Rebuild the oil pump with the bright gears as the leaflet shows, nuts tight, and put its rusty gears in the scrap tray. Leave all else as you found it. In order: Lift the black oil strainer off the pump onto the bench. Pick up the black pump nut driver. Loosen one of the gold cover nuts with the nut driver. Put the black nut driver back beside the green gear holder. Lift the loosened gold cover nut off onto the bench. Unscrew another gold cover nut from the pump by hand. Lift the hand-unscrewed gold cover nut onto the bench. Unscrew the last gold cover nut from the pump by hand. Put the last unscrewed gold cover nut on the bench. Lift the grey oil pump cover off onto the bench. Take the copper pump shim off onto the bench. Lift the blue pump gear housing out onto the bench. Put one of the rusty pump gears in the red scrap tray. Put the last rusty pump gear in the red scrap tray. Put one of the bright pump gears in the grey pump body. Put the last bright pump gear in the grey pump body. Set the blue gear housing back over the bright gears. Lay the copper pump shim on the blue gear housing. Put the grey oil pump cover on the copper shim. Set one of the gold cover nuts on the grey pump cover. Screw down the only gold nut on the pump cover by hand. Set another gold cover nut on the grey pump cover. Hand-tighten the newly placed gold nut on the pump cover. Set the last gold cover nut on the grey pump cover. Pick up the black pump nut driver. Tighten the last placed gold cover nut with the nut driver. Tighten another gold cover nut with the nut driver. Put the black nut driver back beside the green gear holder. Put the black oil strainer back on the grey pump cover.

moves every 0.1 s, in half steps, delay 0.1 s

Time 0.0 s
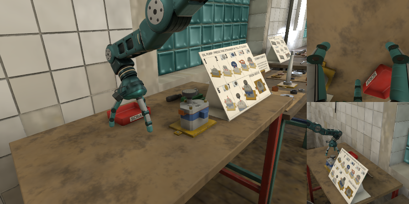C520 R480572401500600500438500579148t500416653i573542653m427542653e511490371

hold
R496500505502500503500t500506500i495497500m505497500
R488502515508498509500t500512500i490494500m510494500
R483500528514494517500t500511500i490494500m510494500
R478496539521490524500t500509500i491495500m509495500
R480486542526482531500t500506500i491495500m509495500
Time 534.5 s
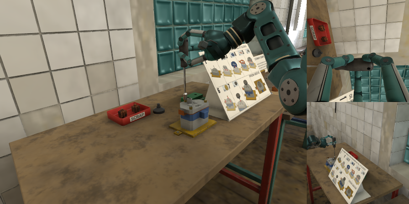C520 R526515418433509574538418543031t500479650i518510650m474515650e573534330

R489508502497590499500t498512494i469496483m542484471
R491508504497592499500t498511495i469495483m543484471
R491508504498592501500t498511495i469495483m542484471
R492508506500592500500t498512495i469495483m542484471
R491508508500592500500t498512494i469495483m542484471
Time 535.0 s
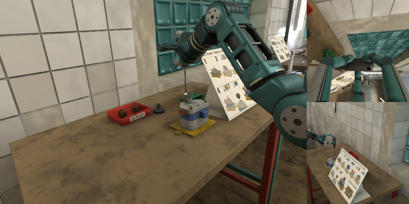C520 R525515420505509600557418504031t500479650i518511650m474515650e560537320

R491506508498592501500t498512494i469495483m542484471
R491506508498592501500t498512494i469495483m542484471
R494506509500590500500t498511495i469495483m543484471
R496506508500582500500t498511495i469495483m543484471
R498506508498576501500t498511495i469495483m543484471
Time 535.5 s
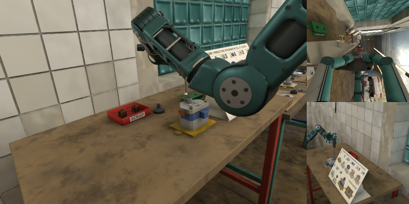C520 R526515422573508568544418463031t500479650i518511650m474515650e536522334

R498504508498566501500t498511495i469495483m543484471
R500504507499554503500t498511495i469495483m543484471
R501504504501544502500t498512494i469495483m543484471
R501504504501540502500t498512494i469495483m543484471
R501498502t498511495i469495483m543484471
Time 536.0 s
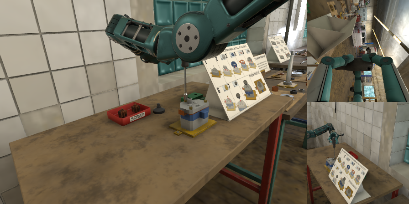C520 R527515422596508529523419447031t500479650i518511650m474515650e522499350

R500492500499506503500t498511495i469495483m543484471
R499490498t498512495i469496484m543484471
R499492498500498500500t498512495i469496484m543484471
Rt498512494i469496483m543484471
Rt498512494i469496483m543484471
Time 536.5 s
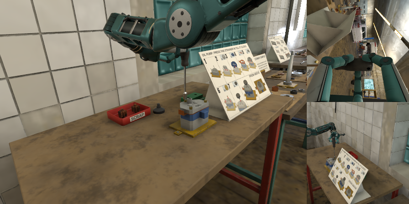C520 R527514422596509526522418446031t500479650i518510650m474515650e522498351

R500500500500498500500t498512494i469496483m543484471
R500500500500484500500t498512495i469496484m543484471
R499500496500468500500t498512495i469496484m543484471
R500498493502456499500t498512494i469496483m543484471
R500498490502446499500t498512494i469496483m542484471
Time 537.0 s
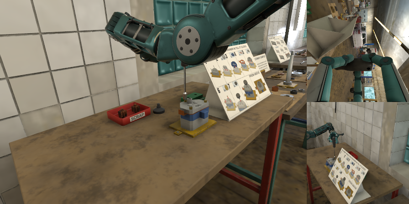C520 R526514422589509544532419452031t500479650i518510650m474515650e527510343

R502500489500436500500t498512494i469496483m542484471
R503500491500428500500t498512495i469496484m543484471
R504498492502422499500t498512495i469496484m543484471
R507496493502416499500t498512494i469496483m543484471
R510496490502412499500t498512494i469496483m542484471
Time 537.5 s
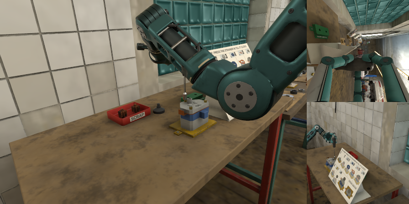C520 R525515421544509589555419481031t500479650i518510650m474515650e548531326

R510496490502412499500t498512494i469496483m542484471
R510498493500412500500t498512495i469496484m543484471
R509498496500412500500t498512495i469496484m543484471
R509498499501412502500t498512494i469496483m543484471
R509498499501412502500t498512494i469496483m542484471
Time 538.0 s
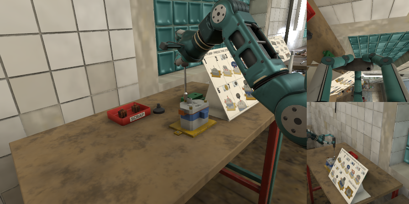C520 R526514419469509595553419525031t500479650i518510650m474515650e567537320

R511498502500412500500t498512494i469496483m542484471
R512498504502414499500t498512495i469496484m542484471
R513498505500418500500t498512495i469496484m542484471
R511500505500436500500t498512494i469496483m542484471
R505504504500466500500t498512494i469496483m542484471
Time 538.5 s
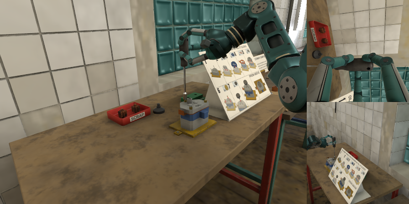C520 R527514418415508552525419553031t500479650i518510650m474515650e577529340

R497510499499502498500t498512494i469496483m542484471
R492508496499538498500t498512495i469496484m543484471
R488506493499564498500t498512495i469496484m542484471
R488508496499580498500t498512495i469496484m543484471
R488508501497588499500t498512494i469496483m543484471
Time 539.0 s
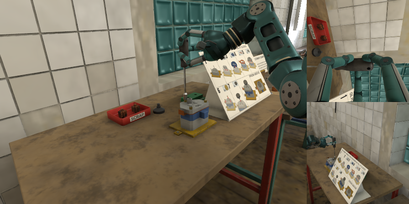C520 R526515418437508577540418541031t500479650i518510650m474515650e572535328

R489508502498592501500t498511494i469495483m543484471
R491508504498592501500t498511494i469495483m543484471
R491508504498590501500t498511495i469495483m543484471
R490508507498590501500t498511495i469495483m543484471
R490508507498592501500t498511495i469495483m542484471
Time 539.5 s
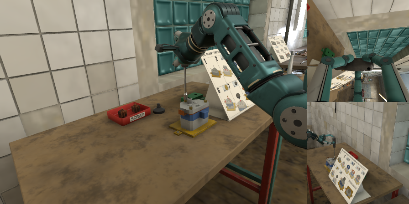C520 R526515420509508599558418501031t500479650i518510650m474515650e560536320

R491506508498592501500t498511495i469495483m542484471
R492506510498592501500t498511495i469495483m542484471
R492506510500588500500t498511495i469495483m543484471
R494506509500580500500t498511495i469495483m543484471
R498506508498572501500t498511495i469495483m543484471
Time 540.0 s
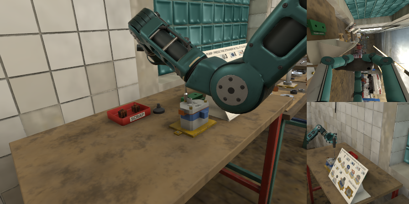C520 R526515422575507566542418461031t500479649i518510650m474515650e535521335

R500504507499562503500t498511495i469495483m543484471
R501504504501550502500t498511495i469495483m543484471
R499504506501542502500t498511495i469495483m543484471
R501504504499538503500t498511495i469495483m543484471
R501498502t498511495i469495483m543484471
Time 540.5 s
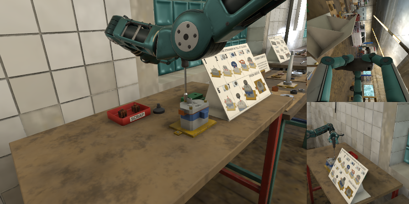C520 R527515422596507528522418447031t500479650i518510650m474515650e522498350

R500492500501502502500t498511495i469495483m543484471
R499492498501480502500t498512495i469496483m542484471
R498492494501464502500t498512495i469496483m542484471
R500496490500456500500t498512495i469496483m542484471
R500496490500446500500t498512495i469496484m542484471
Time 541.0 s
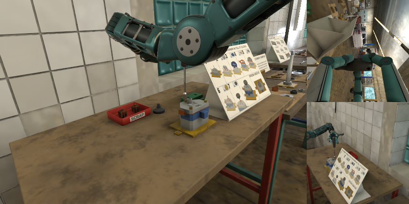C520 R526514422589509544532419452031t500479650i518510650m474515650e527510343

R502498492500438500500t498512494i469496483m542484471
R502500492502430499500t498512494i469496483m542484471
R506498491502422499500t498512494i469496483m542484471
R508498490502414499500t498512495i469496484m543484471
R510496490502412499500t498511495i469496483m543484471
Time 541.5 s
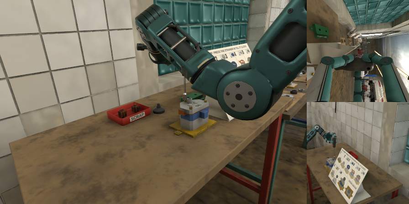C520 R525515421544509589555419481031t500479650i518510650m474515650e548531326

R510496490502412499500t498511495i469496483m543484471
R510496493500412500500t498512494i469496483m542484471
R509498496500412500500t498512495i469496484m542484471
R509498499500412500500t498512495i469496484m542484471
R510498500501412502500t498512494i469496483m542484471
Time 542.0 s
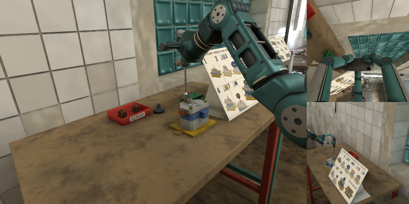C520 R526515419470509595553419525031t500479650i518510650m474515650e567537320

R511498502501410502500t498512494i469496483m542484471
R512498504500412500500t498512494i469496483m542484471
R512498507500418500500t498512495i469496484m542484471
R509500506500438500500t498511495i469496484m542484471
R505506504500468500500t498512495i469496484m543484471
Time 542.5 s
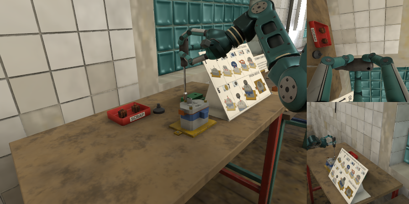C520 R527514418415508552525419553031t500479650i518510650m474515650e577529340

R499510498499502498500t498512494i469496483m542484471
R492508496499536498500t498512494i469496483m542484471
R489506495499564498500t498512494i469496483m542484471
R488508496499582498500t498511495i469496483m543484471
R487508499499588498500t498511495i469496483m543484471
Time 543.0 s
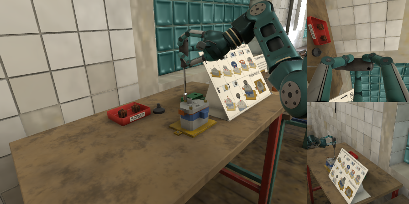C520 R526515418437508577540418541031t500479650i518510650m474515650e572535328

R489508502497590499500t498511495i469496483m543484471
R491508504498592501500t498511495i469496483m543484471
R492508506498592501500t498511495i469495483m542484471
R490508507498592501500t498511495i469496483m542484471
R491508508498592501500t498511495i469495483m542484471
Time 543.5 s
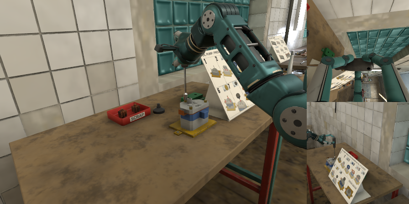C520 R525515420509508599558418501031t500479650i518510650m474515650e559536320

R491508508500592500500t498511495i469495483m542484471
R492506510500592500500t498511495i469495483m543484471
R494506509498588501500t498511495i469495483m543484471
R496506508498580501500t498511495i469495483m543484471
R498506508498570501500t498511495i469495483m543484471
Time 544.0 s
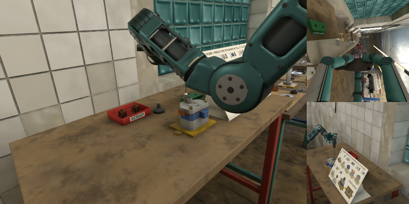C520 R526515422575508566542418461031t500479650i518510650m474515650e535521335

R499506506501560502500t498511495i469495483m543484471
R501504504501550502500t498511495i469495483m543484471
R501504504499542503500t498511495i469495483m543484471
R500504507499538503500t498511495i469495483m543484471
R501504504500526500500t498511495i469495483m543484471
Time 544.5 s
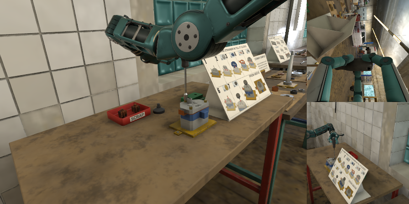C520 R527515422596508528522418447031t500479650i518510650m474515650e522499350

R500504500500512500500t498511495i469496483m543484471
Rt498511495i469496483m543484471
Rt498511495i469495483m543484471
Rt498511495i469495483m543484471
R498498501501496502500t498511495i469495483m542484471
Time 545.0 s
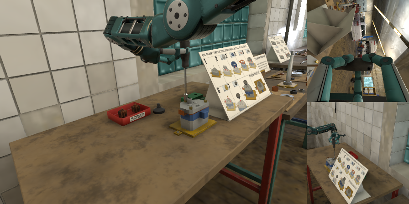C520 R527515422597507523519418445031t500479650i518510650m474515650e521494352

R498492501501494502500t498511495i469496483m543484471
R499490498500494500500t498511495i469496484m543484471
Rt498511495i469496484m543484471
Rt498512495i469496484m543484471
Rt498512495i469496484m543484471
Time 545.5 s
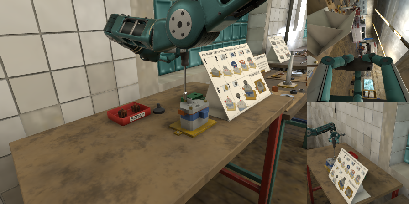C520 R527514422596508527522418446031t500479650i518510650m474515650e522498350

R500500500500498500500t498512495i469496484m543484471
R500500500500484500500t498512494i469496483m543484471
R499500496500466500500t498512494i469496483m543484471
R500498493500456500500t498512494i469496483m543484471
R500496490500448500500t498511495i469496484m543484471
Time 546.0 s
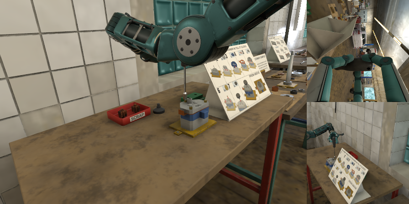C520 R526514422589508545532418452031t500479650i518510650m474515650e527510343

R502498489500438500500t498511495i469496484m543484471
R503500491502428499500t498512495i469496484m543484471
R506498491502420499500t498512495i469496484m543484471
R508498490500416500500t498512494i469496483m543484471
R508496490500414500500t498512494i469496483m542484471
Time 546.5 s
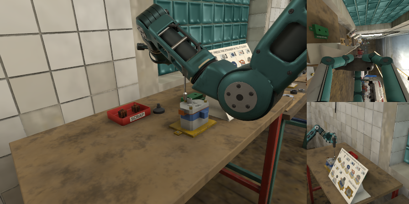C520 R525515421544509589555419481031t500479650i518510650m474515650e548531326

R509496492503412501500t498512494i470496483m543484471
R510498493503412501500t498512495i470496484m543484471
R511498495500412500500t498511495i470496484m543484471
R511498498500412500500t498512495i470496484m543484471
R510498500502410499500t498512495i470496484m542484471
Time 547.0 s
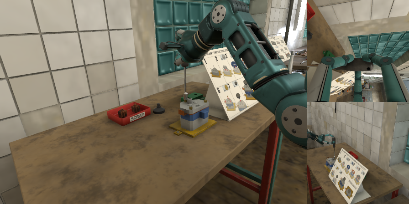C520 R526514419469509595553419525031t500479650i518510650m474515650e567537320

R509498503502412499500t498512495i470496484m542484471
R511498505500414500500t498512494i470496484m542484471
R512498507498420501500t498512494i470496484m542484471
R511498505500434500500t498512494i470496484m542484471
R506498501500464500500t498512495i470496484m543484471
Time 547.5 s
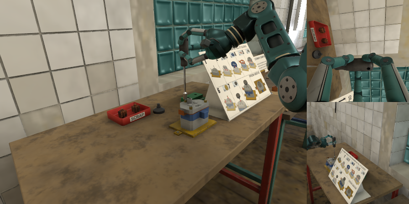C520 R527514418415508552525419553031t500479650i518510650m474515650e577529341

R502498499t498512495i470496484m543484471
Rt498512495i470496484m543484471
R499500498t498512494i470496484m542484471
Rt498512494i470496484m542484471
Rt498512494i470496484m542484471
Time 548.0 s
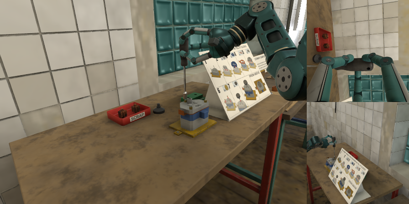C520 R527514418413508548522419554031t500479650i518510650m474515650e577528343

Rt498512494i470496484m543484471
Rt498512495i470496484m543484471
Rt498512495i470496484m543484471
Rt498512495i470496484m543484471
R500500500t498512494i470496484m542484471
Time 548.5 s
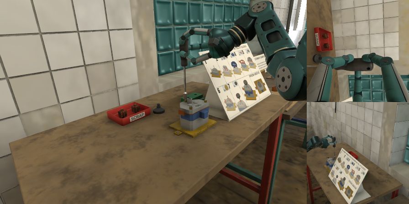C520 R527514418413508548522419554031t500479650i518510650m474515650e577528343

R501502502t498512494i470496484m542484471
R501506502t498512494i470496484m542484471
R500506500t498512494i470496484m543484471
R500506500t498512494i470496484m543484471
R499504498500504500500t498512495i470496484m543484471
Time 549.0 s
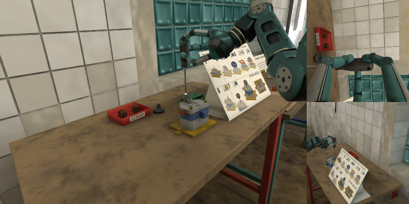C520 R527515418413508548522419554031t500479650i518510650m474515650e577528342

R499504498500512500500t498512495i470496484m542484471
R496506498500522500500t498512495i470496484m542484471
R494506499499536498500t498512494i470496484m542484471
R492502498500554500500t498512494i470496484m542484471
R489500498500568500500t498512494i470496484m542484471
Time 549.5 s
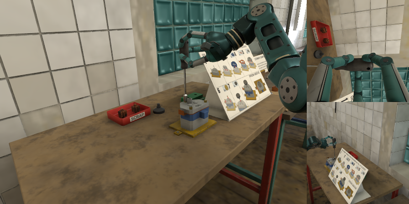C520 R526516419428509568535419547031t500479650i518510650m474515650e574533332

R491500497500574500500t498512494i470496484m542484471
R492498498500574500500t498512495i470496484m543484471
R491498501500574500500t498512495i470496484m543484471
R491500504502574499500t498512495i470496484m543484471
R491500504502574499500t498512494i470496484m542484471
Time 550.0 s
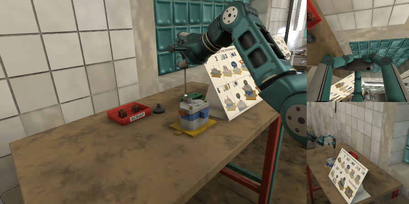C520 R526516420484509598556419517031t500479650i518510650m474515650e565538318

R491500504500574500500t498512494i470496484m542484471
R492500506500574500500t498512494i470496484m542484471
R495498506501564502500t498512494i470496484m543484471
R497498502501538502500t498512494i470496484m543484471
R500498500500514500500t498512495i470496484m543484471
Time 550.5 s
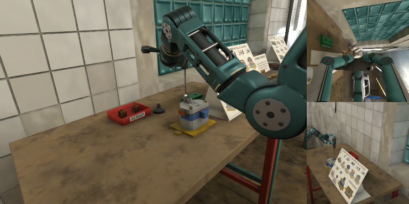C520 R525516421537508592556419485031t500479650i518510650m474515650e551533324

R503498498t498511495i470496484m543484471
Rt498511495i470496484m543484471
R501500502500508500500t498512494i470496484m543484471
R499504506500530500500t498512494i470496484m542484471
R496506508500550500500t498512494i470496484m542484471
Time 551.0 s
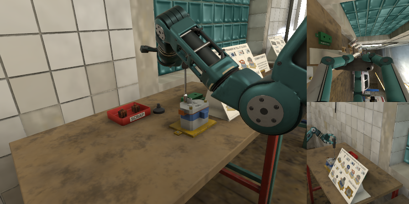C520 R526516421546508588555419479031t500479650i518510650m474515650e548532326

R493504507500558500500t498512494i470496484m542484471
R495500506500550500500t498512495i470496484m543484471
R499498503500528500500t498511495i470496484m543484471
Rt498511495i470496484m543484471
Rt498512495i470496484m543484471
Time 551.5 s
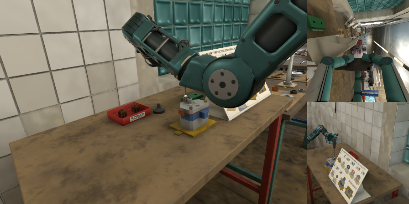C520 R526517421572508569544419463031t500479650i518510650m474515650e537523333

Rt498512495i470496484m543484471
R498500501500510500500t498512494i470496484m543484471
R497502507500534500500t498512494i470496484m542484471
R497500509498554501500t498512494i470496484m542484471
R498500508498554501500t498512495i470496484m543484471
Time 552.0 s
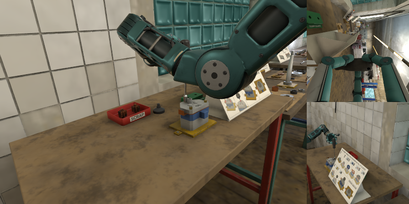C520 R526517422585508552536419454031t500479650i518510650m474515650e530515340

R499500506500544500500t498512495i470496484m543484471
R502500503500538500500t498512495i470496484m543484471
R504498502501532502500t498512494i470496484m543484471
R504498502501520502500t498512494i470496484m543484471
Rt498512494i470496484m543484471
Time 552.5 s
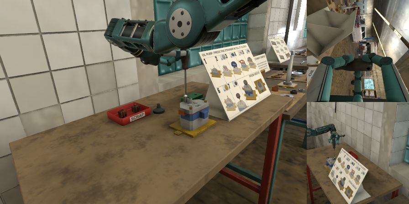C520 R527517422597508523520419445031t500479650i518510650m474515650e521495352

Rt498512494i470496484m543484471
R499500498t498511495i470496484m543484471
Rt498511495i470496484m543484471
Rt498512494i470496484m543484471
Rt498512494i470496484m543484471
Rt498512494i470496484m543484471
Rt498512494i470496484m543484471
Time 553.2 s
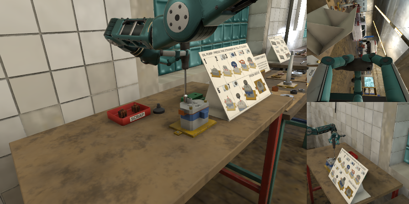C520 R527517422597508523520419445031t500479650i518510650m474515650e521495352

Rt498512495i470496484m543484471
Rt498512495i470496484m543484471
Rt498512494i470496484m543484471
R499500498500498500500t498512494i470496484m543484471
R499500498500494500500t498512494i470496484m543484471
R499500498500492500500t498512494i470496484m543484471
R500496500500492500500t498512494i470496484m543484471
R500492500t498512494i470496484m543484471
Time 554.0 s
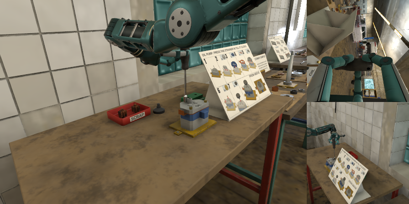C520 R527517422596508527522419446031t500479650i518510650m474515650e522499350

R500492500500498500500t498512494i470496484m543484471
R499490498500498500500t498512494i470496484m543484471
R500490500t498512494i470496484m543484471
Rt498512494i470496484m543484471
R502496499t498512495i470496484m543484471
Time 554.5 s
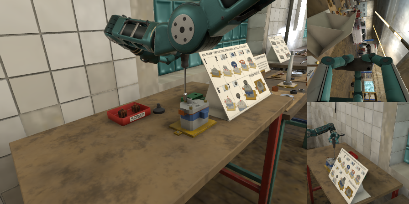C520 R526515422595508529524419447031t500479650i518510650m474515650e523500349

Rt498512495i470496484m543484471
Rt498512495i470496484m543484471
R500500500t498512494i470496484m542484471
R499500498500486500500t498512494i470496484m542484471
R498496497500468500500t498512494i470496484m543484471
